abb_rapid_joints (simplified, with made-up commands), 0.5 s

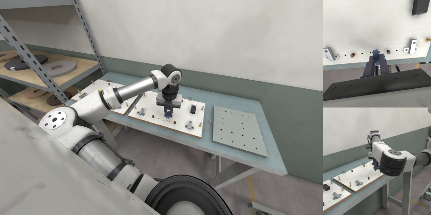R joints -90 97 77 122 77 96 130, 589 184 61, 0 -1 -100, 28 -96 1, 15. Torso joints 579. Base. Head 28 46. Camera 241 38 494, 62 33 -72, 47 -88 0
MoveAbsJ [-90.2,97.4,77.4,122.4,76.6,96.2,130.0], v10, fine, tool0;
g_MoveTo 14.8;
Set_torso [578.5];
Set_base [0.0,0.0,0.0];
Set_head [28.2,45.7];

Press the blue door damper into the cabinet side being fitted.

MoveAbsJ [-91.4,95.1,80.0,123.6,80.0,95.5,138.1], v60, fine, tool0;
g_MoveTo 0.0;
Set_base [0.1,0.0,0.0];
